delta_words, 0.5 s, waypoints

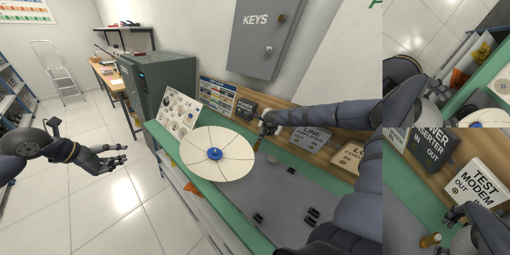R 407 501 558, 0 100 0, 60 1 80, 42, tips 15 18 125, 24 75 125, 6 75 126, -10 40 66, -21 39 59. L -250 358 312, 81 31 51, 34 -94 4, 41, tips 15 -19 125, 23 -75 126, 7 -75 125, -10 -40 66, -21 -39 60. Base. Camera 1470, 0 61 79, 100 0 0

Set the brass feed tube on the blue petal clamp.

R left 1 down 49 tipaway 0 close 9t500505500i500497500m500497499r500500499l500500499 L right 0 tipaway 0 close 1t500500500r500500500l501500499 B500500500
